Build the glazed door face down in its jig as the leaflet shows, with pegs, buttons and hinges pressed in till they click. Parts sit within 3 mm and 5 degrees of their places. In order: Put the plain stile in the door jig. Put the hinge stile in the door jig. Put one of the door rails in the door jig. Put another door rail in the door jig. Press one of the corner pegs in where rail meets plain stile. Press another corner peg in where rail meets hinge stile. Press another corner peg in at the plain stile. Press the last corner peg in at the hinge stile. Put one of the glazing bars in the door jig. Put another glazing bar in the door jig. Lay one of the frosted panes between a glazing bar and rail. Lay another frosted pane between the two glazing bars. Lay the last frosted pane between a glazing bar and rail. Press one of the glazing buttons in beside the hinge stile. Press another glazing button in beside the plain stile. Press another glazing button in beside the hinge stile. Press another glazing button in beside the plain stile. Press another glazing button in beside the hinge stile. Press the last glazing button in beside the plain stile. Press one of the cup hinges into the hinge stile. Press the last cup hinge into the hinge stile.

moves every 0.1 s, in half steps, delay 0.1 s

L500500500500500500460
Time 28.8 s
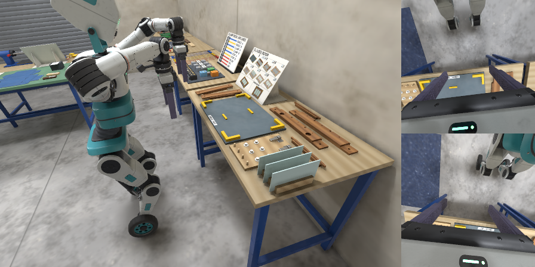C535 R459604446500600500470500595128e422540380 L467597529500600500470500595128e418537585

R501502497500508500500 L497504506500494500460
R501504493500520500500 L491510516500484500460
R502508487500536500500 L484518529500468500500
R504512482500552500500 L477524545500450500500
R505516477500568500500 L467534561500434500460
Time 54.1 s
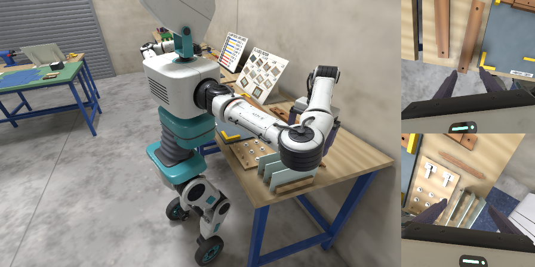C535 R590626400500600500559500420128e552573338 L486625573500600500559500419068e411570573

L496500500 B494500539
R501500502 B493500548
B492499556
B491499562
R500500500 L500500500500498500500 B491499568
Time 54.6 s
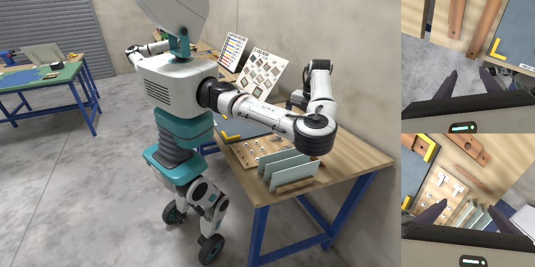C535 R593625420500600500573500431128e568573354 L460625573500600500572500431068e384570558

B490500573
L498500501 B489500576
R498500501 B489499578
B489499579
B489499578
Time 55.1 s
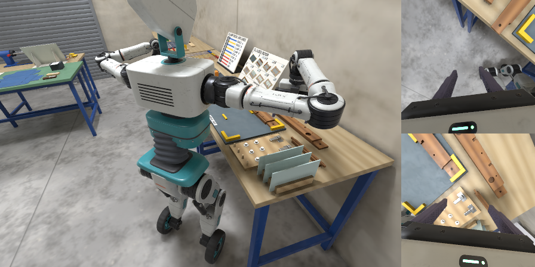C535 R591625454500600500589500455128e586573384 L420625562500600500589500455068e351570525

B490499576
B490499573
B491499568
B491500561
R502500499 B492500554
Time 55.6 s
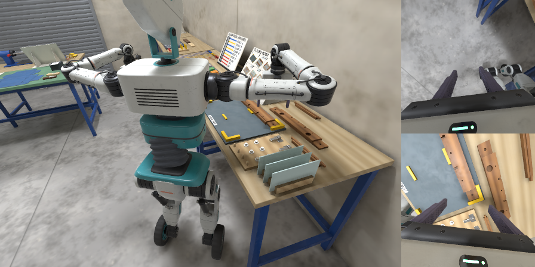C535 R581626482500600500598500479128e593573410 L388625543500600500598500479068e333570495

B493500546
L503500501 B495500538
B497500528
R500500500 B498500518
R501500497 L501500502500502500500
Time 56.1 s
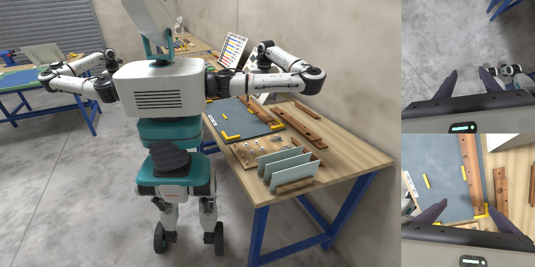C535 R571625498500600500600500495128e595573429 L371625527500600500600500495068e324570470

hold
hold
hold
hold
R517506493500496500460
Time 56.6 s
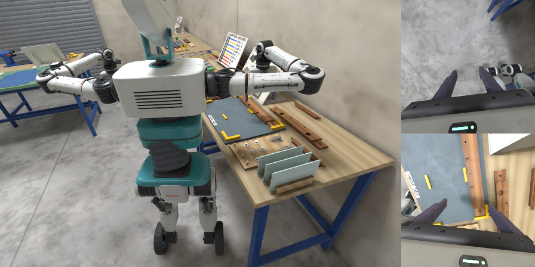C535 R570625499500600500600500496128e595573429 L370625526500600500600500495068e323570469

R538514486500492500460
R564524476500488500460
R587532466500484500500
R604538461500480500460
R612542459500478500476e486496453
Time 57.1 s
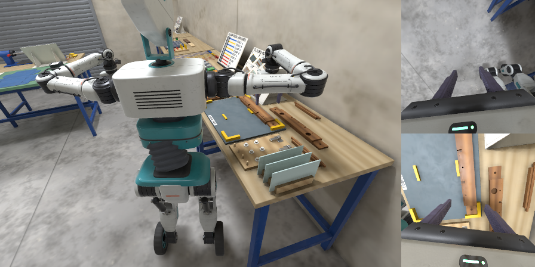C535 R583630494500600500600500505092e593572420 L370625526500600500600500495068e323570469

R614542458502478499500e488502466
R609542458501478497500e491502475
R593546465501482497500
R571548475501486497500
R540546485
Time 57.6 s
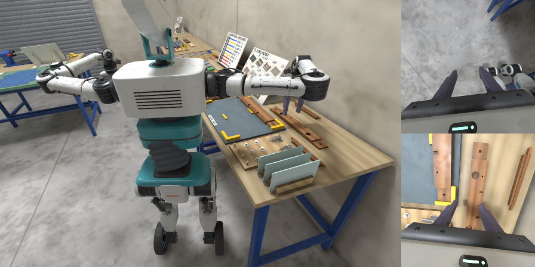C535 R612642483499600500597501525068e590572411 L370625526500600500600500495068e323570468

R515540494499496498500
R504522500
R501506502
hold
hold
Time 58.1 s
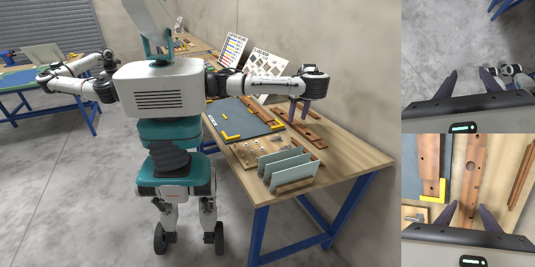C535 R618651481500600500596500529068e590571412 L370625526500600500600500495068e323570469

hold
R499514503
R499526503
R501530502
R501528502
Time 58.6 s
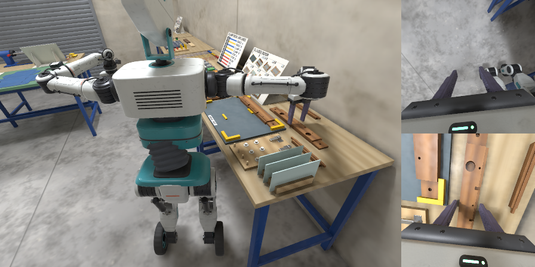C535 R618655481500600499596500529068e591571413 L370625526500600500600500495068e323570469

R501518502
R500506500
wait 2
R500500500500500500460
R500500500500500500460
R500500500500500500460
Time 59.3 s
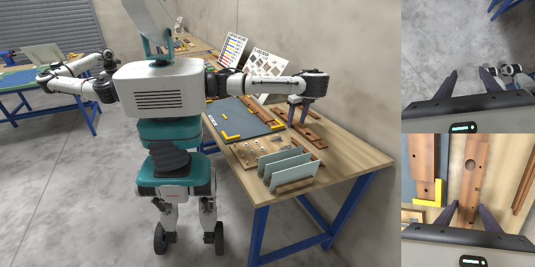C535 R618657482500600500596500529068e591571414 L370625526500600500600500495068e323570469

R500500500500500500460
R500496500502500499490
R500480500500500500490e497506490
R498462501500500500490
R489446504
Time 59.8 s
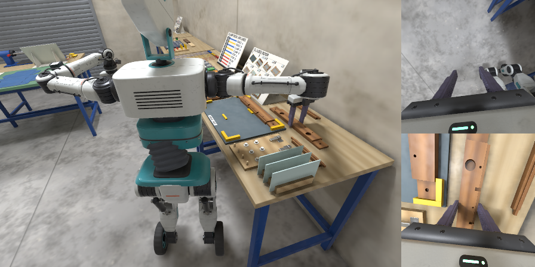C535 R618655482500600500596500529058e591572413 L370625526500600500600500495068e323570469

R472440506
R440456515
R412478523
R390490528498500501500e504504507
R378492530e508508519
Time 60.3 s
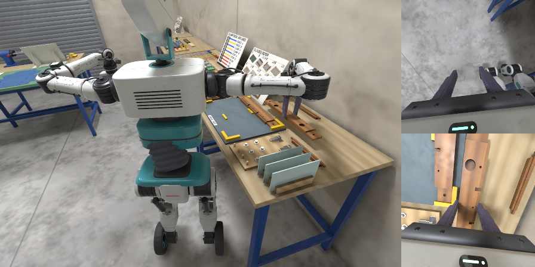C535 R603644485501600500596499528058e590571412 L370625526500600500600500495068e323570469

R374492532e512508534
R374492532
R374492532498500501500
R374492532
R374494532
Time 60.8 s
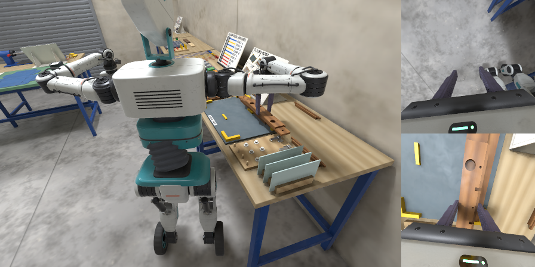C535 R568642494502600498596499528058e594573427 L370625526500600500600500495068e323570469

R373494531499498503500
R374492532
R374492532498500501500
R376492531e471508643
R386494528
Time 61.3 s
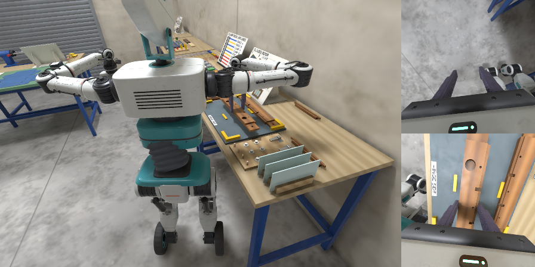C535 R538640502502600498596499528058e594576455 L370625526500600500600500495068e323570469

R410506524499500503500
R436524517
R466534509
R489536504
R500522500
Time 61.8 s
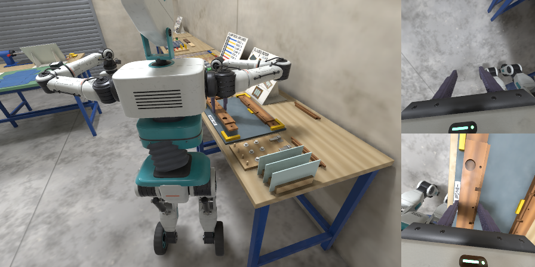C535 R516645507501600497596500528058e584580480 L370625526500600500600500495068e323570469

hold
hold
hold
hold
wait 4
R502510499
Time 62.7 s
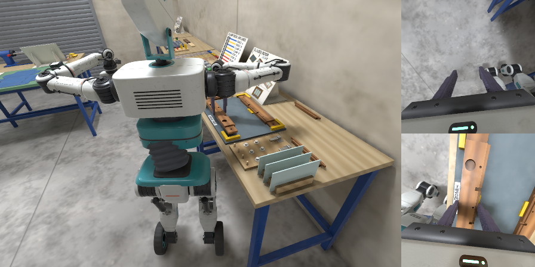C535 R516647507501600497596500528058e584581479 L370625526500600500600500495068e323570469

R502518499
R501514502
R499506507502498499500
R498506505504498500500
R498508501505500502500
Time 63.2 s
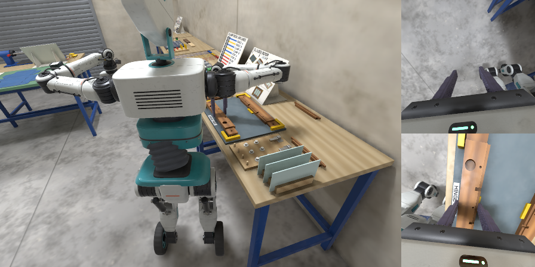C535 R516651508501600498596499529058e584582479 L370625526500600500600500495068e323570469

R495504498
R494502497
R495504496
R498508496
R499510498
